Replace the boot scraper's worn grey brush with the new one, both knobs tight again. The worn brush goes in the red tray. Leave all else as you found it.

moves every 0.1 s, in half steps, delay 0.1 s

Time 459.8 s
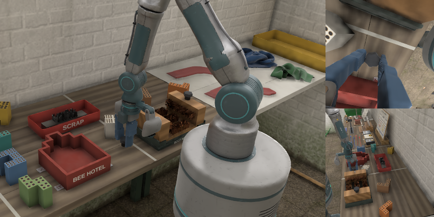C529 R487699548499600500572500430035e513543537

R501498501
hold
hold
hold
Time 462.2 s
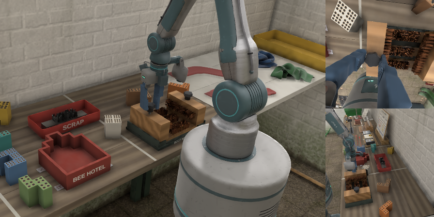C529 R509676579500600500584500555036e543530541

R501506498
R501512498500508500500
R504510493500546500500
R507502485501588498500
R505500485501610498500
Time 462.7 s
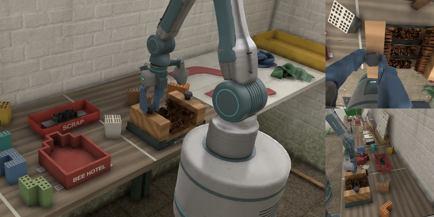C529 R509677578500600499590500543036e542531542

R503500482500616500500
R499500484500616500500
R495500485498614500500
R492500486498614501500
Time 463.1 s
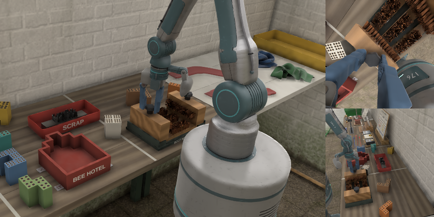C529 R509677575500600501593500462036e542530540

R489500488498616501500
R487500493499616501500
R486500496497616501500
R485500499500616500500
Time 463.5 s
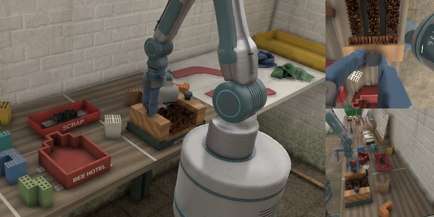C529 R506677572500600501523500403035e541530539

R486500502500614500500
R487500507500614502500
R488500510501614502500
R492500514501616502500
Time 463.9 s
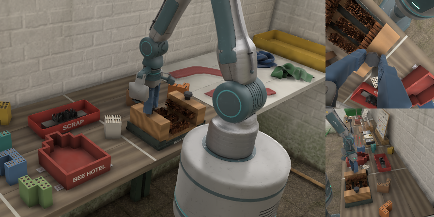C529 R502678572501600500452500413035e539531540

R493500517501616502500
R497500518502616501500
R501500518503614499500
R504500517502614498500
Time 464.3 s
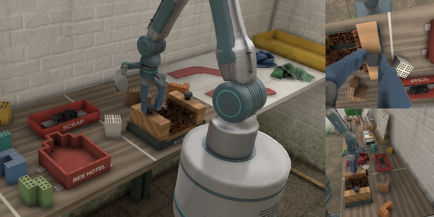C529 R500678575500600500402500479035e538532541

R508500518502614498500
R512500516502614498500
R515500513501614497500
R517500510500616497500
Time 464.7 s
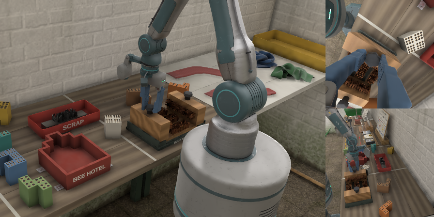C529 R501678579500600500419500559036e538532543

R519500509500616497500
R520500505499614497500
R521500500499614497500
R520500496500614498500
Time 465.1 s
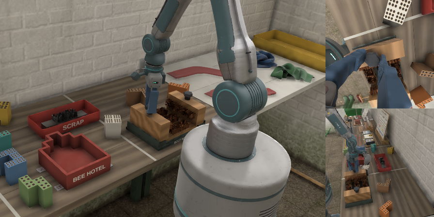C529 R504678581499600500491500600036e540532544

R517500494500606498512
R511500496499568498500
R506500499499526498500
hold
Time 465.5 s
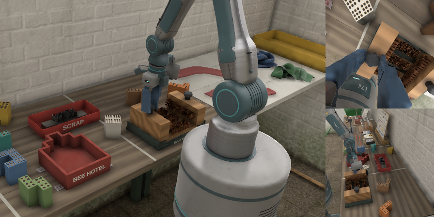C529 R507678580499600501558500582036e541531543

R500498500499490498500
R495498504500448500500
R491498511500412500500
R492498511500434500500
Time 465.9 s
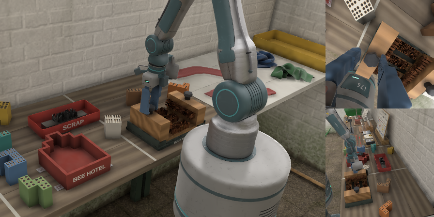C529 R507678581500600500546500589048e541532544

R497498503500474500500
hold
R502496498
R500496500500494500500
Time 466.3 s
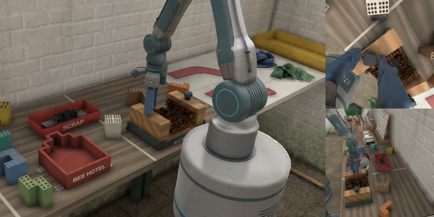C529 R506678582501600500518500598048e540532545

R492498499500452500500
R483498497500406502500
R480498493500384502500
R482498489500378500500
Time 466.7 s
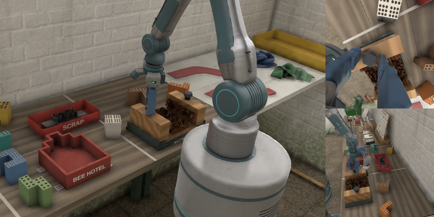C529 R504678582500600500483500599048e539532545

R483498484500378500500
R487498481499380502500
R493498477499380501500
R496498477498378501500
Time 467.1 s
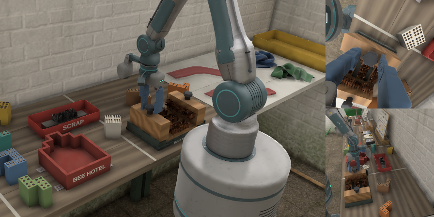C529 R500678579500600501412500548048e537533543

R501496475498378501500
R507496476500380502500
R512498478500380502500
R517498481500380500500
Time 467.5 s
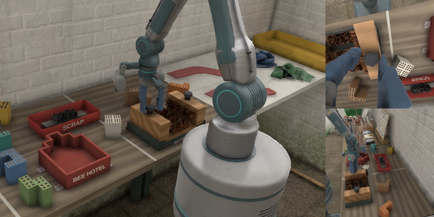C529 R500678574500600501408500461048e538532540

R518498486500380500500
R522498488499380501500
R524498494498378501500
R527498498500378500500
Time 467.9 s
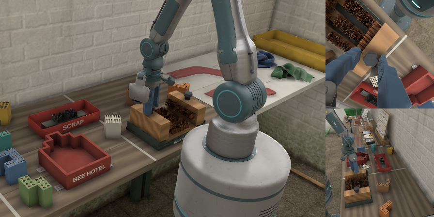C529 R503678571499600500472500404048e540530539

R524498505500378500500
R523498508500380500500
R521498513501380498500
R516498516501378498500
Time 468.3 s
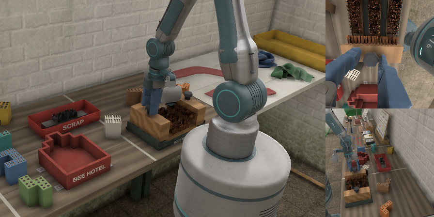C529 R508678572499600500558500418048e542530539

R507496520500378500500
R500496521500388500477
R498498513500430500500
R500500502500474500500
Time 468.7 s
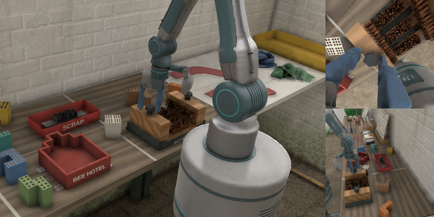C529 R510677576500600499600500492048e543530541

hold
hold
hold
R502498496500508502500
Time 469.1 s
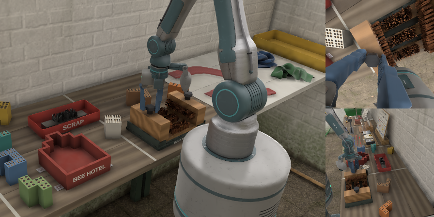C529 R509678577501600499600500504036e542530542

R502498490502550500500
R498498482502596500500
R496498480500618500500
R490498482499620503500
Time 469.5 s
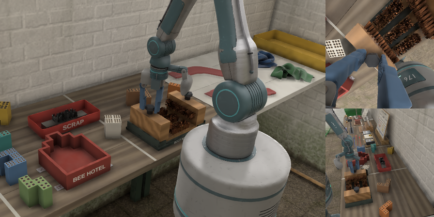C529 R509678575501600501595500468036e542530540

R487498487499620503500
R485498490499620501500
R483498493501620503500
R482498497501622503500
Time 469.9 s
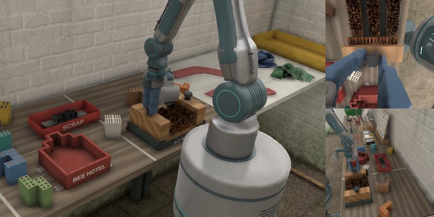C529 R507678572501600500535500406035e541530539

R481498504502622502500
R483498508502620502500
R485498513503620501500
R489498516503620501500
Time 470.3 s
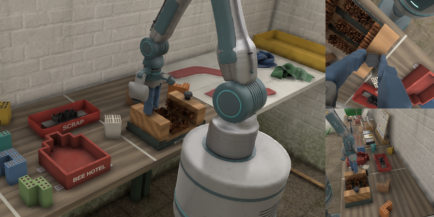C529 R503678572500600499448500414035e539531540

R491498520503620500500
R496498521503620499500
R500498522503620499500
R505498523503620496500
